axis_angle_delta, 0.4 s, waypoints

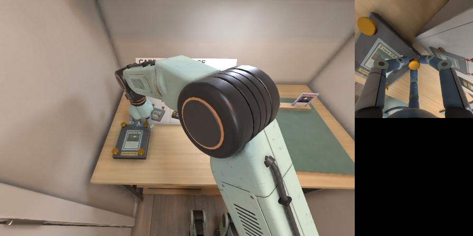R 417 390 48, 0 -1 -100, 32 -95 1, 25, tips 0 -21 146, 19 10 147, -17 10 146. Base. Camera 55 216 571, 62 5 -79, 8 -100 0

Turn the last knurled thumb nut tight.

position: 0.0 0.0 0.0; rotation: 0.00 0.01 1.00 51.9; gripper: 3.0; thumb: 0.0 -0.1 0.1; index: 0.2 0.2 0.0; middle: -0.3 0.1 0.1
